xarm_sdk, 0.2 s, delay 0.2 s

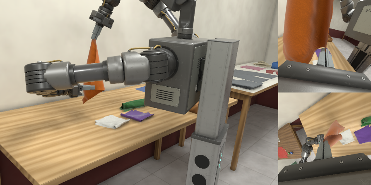R 517 -1 1235, 28 24 -93, -37 -87 -34, 2. L 479 62 995, -46 -88 -7, -88 47 0, 2. Base. Camera -280 1061 1346, 42 -86 -28, -89 -46 7
right.set_servo_cartesian([516.7, -0.7, 1235.4, -160.2, -9.1, -26.2])
right.set_gripper_position(14)
left.set_servo_cartesian([478.6, 61.9, 994.5, -176.7, -85.9, -121.1])
left.set_gripper_position(14)
base.move(0.0, 0.0, 0.0)

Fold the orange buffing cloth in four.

right.set_servo_cartesian([514.3, -5.2, 1230.8, -159.5, -6.7, -30.1])
right.set_gripper_position(0)
left.set_servo_cartesian([479.0, 72.2, 1002.4, -183.0, -81.6, -113.5])
left.set_gripper_position(0)
